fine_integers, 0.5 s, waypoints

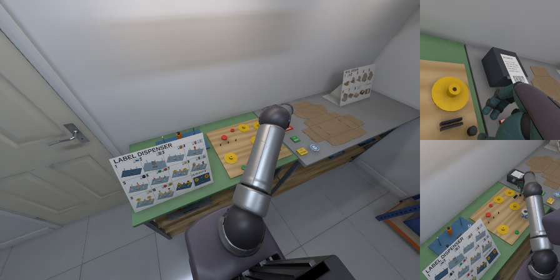R 543 -561 85, 0 1 -100, 75 -66 -1, 28, tips 15 26 124, 24 68 125, 6 68 125, -10 40 66, -21 39 59. Base. Camera 15 121 763, 62 -25 -75, -37 -93 0
54289,-56111,8541,-28581,-12887,21,2754,1490,2562,12393,2420,6793,12500,622,6838,12528,-997,4023,6573,-2105,3939,5930,0,0,0

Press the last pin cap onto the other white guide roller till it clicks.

54147,-56537,8360,-28708,-12699,65,2723,1505,2559,12395,2418,6799,12499,644,6765,12521,-1002,4027,6528,-2076,3937,5941,4,5,0
